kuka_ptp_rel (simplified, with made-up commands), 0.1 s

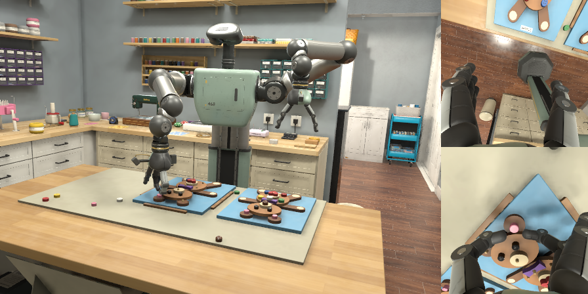R joints 98 -1 -129 43 -66 33 -80, 691 -99 910, 1 0 -100, -78 -62 0, 24, tips 0 -22 129, 23 103 129, 0 20 130, -23 102 129. L joints 167 60 -145 130 -84 35 -125, 373 351 1133, 0 0 -100, 0 -100 0, 126, tips 0 76 145, 23 -74 147, 0 -74 147, -23 -74 147. Torso joints 744. Base. Camera 1864 349 1324, -96 -20 -19, -21 98 4

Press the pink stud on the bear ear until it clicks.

R: GRIP(20.2)
R: SET_thumb({thumb_x 0.0, thumb_y 2.9, thumb_z 0.0})
R: SET_middle({middle_x 0.0, middle_y -2.9, middle_z -0.1})
